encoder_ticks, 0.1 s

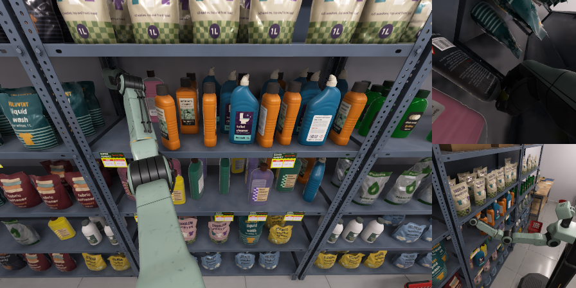R joints -24 82 43 23 -36 -110, 955 415 1363, 100 1 4, -1 100 0, 27, tips 20 32 148, 31 79 150, 8 78 150, -13 48 77. Torso joints 509. Base. Head 0 31. Camera 120 0 1513, 85 0 -52, 0 -100 0
1772,2984,2537,2309,1640,798,27,20,32,148,31,79,150,8,78,150,-13,48,77,509,0,0,2048,2048,2406

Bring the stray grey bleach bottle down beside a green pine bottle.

1773,2987,2535,2309,1639,798,12,21,55,142,29,65,147,8,66,145,-13,48,73,509,0,0,2048,2048,2406
